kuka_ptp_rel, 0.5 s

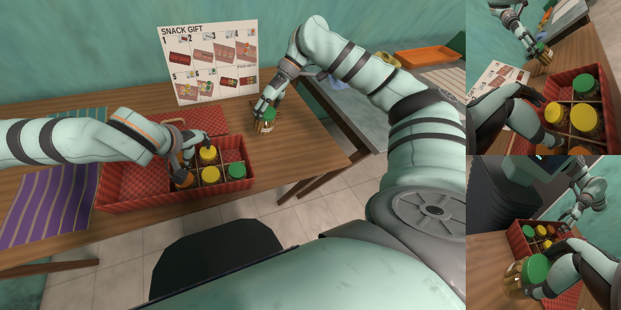R joints 61 70 -41 96 153 -107 -38, 452 -250 188, 0 -1 -100, -35 94 -1, 51, tips 13 8 104, 18 71 105, 3 71 105. L joints 84 46 -69 133 79 -85 84, 366 -11 171, 0 -1 -100, -66 75 -1, 62, tips 13 -2 105, 18 -76 106, 3 -76 105. Torso joints 233. Base. Head -17 52. Camera 135 -24 541, 48 -18 -86, -29 -96 4

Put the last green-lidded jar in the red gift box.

R: PTP_REL {A1 5.60, A2 -6.12, A3 -3.26, A4 3.52, A5 1.40, A6 -2.62, A7 3.11}
R: GRIP(36.0)
R: SET_thumb({thumb_x 0.0, thumb_y 1.4, thumb_z -0.4})
R: SET_middle({middle_x -0.1, middle_y -1.0, middle_z 0.0})
L: PTP_REL {A1 -7.15, A2 18.57, A3 5.95, A4 3.70, A5 5.46, A6 12.23, A7 -21.63}
L: GRIP(62.1)
